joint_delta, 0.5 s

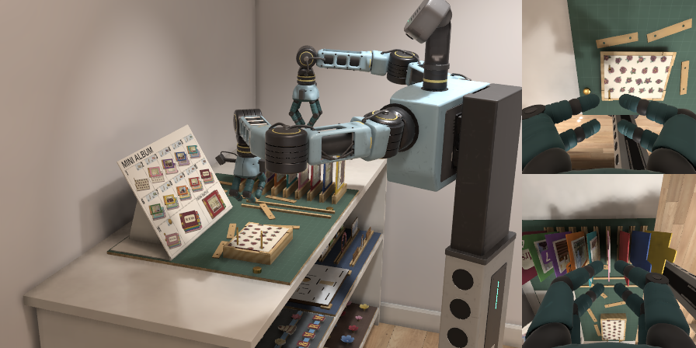R joints 102 29 -96 62 -81 94 17, 588 -191 1072, 0 0 -100, -96 -29 0, 13, tips 19 -15 131, 19 15 132, -19 15 132, -19 -15 132. L joints 100 78 -101 118 -89 87 -32, 406 328 991, 0 -1 -100, 29 -96 1, 21, tips 19 19 109, 19 -18 109, -19 -18 109, -19 18 109. Torso joints 729. Base. Camera -729 1711 1669, 59 -74 -32, -78 -62 0

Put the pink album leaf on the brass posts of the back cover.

R501499500503500501504499i500500500m500500500r500500500 L500504500501500499497499t500500500i500500500m500500500r500500500 B501499500
